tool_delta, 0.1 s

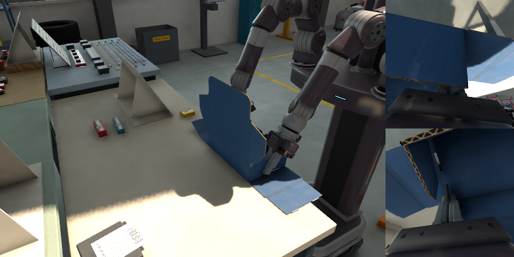R 87 561 884, -34 93 -15, 42 0 -91, 6. L 222 580 688, -46 85 -25, 48 1 -88, 6. Base. Camera 1404, -2 52 86, 100 3 0

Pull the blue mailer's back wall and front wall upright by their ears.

R499500500500500500494 L499500502500500500494 B500500500
